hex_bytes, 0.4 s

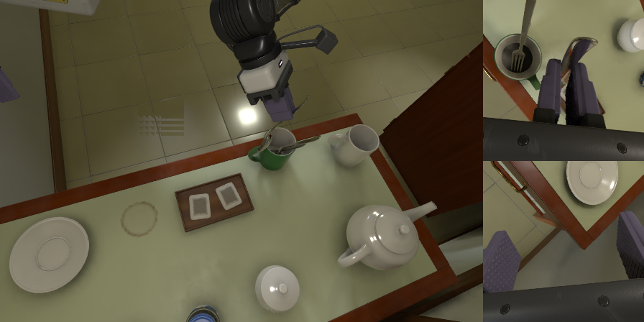R -380 389 254, 35 81 -47, -17 -44 -88, 94. L 115 392 284, 50 77 -40, -37 -23 -90, 10. Base. Camera 635, 9 90 42, 99 -10 0

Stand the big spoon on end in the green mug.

80080080080080080000088B6AC83699B85A972FEF800800800
